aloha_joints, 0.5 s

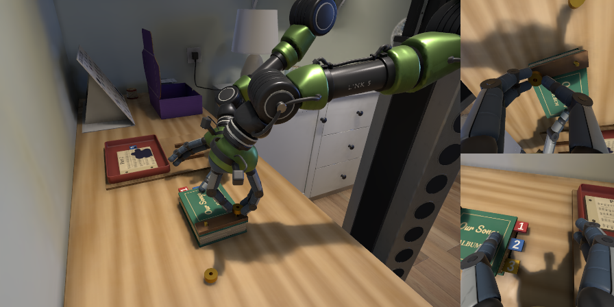R joints -20 9 47 81 -45 -1, 547 41 53, 75 36 -56, 49 -87 9, 120, tips 0 -70 145, 12 68 147, -12 68 147. L joints -1 -7 87 6 -44 169, 455 207 69, -7 2 -100, 98 -16 -7, 14, tips 0 15 144, 12 -17 146, -12 -15 146. Torso joints 830. Base. Camera 543 636 423, -15 -87 -47, -99 16 2
[-0.019, -0.123, 1.512, 0.110, -0.770, 2.945, 0.11, 0.000, 0.015, 0.144, 0.012, -0.017, 0.146, -0.012, -0.015, 0.146, -0.346, 0.150, 0.827, 1.410, -0.781, -0.012, 0.95, 0.000, -0.070, 0.145, 0.012, 0.068, 0.147, -0.012, 0.068, 0.147, 0.830, 0.000, 0.000, 0.000]

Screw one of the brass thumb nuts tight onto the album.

[-0.019, -0.115, 1.488, 0.113, -0.755, 2.941, 0.00, 0.000, 0.002, 0.139, 0.012, -0.003, 0.141, -0.012, -0.004, 0.142, -0.363, 0.156, 0.808, 1.384, -0.734, -0.011, 0.83, 0.000, -0.065, 0.146, 0.012, 0.068, 0.146, -0.012, 0.068, 0.146, 0.829, 0.000, 0.000, 0.000]
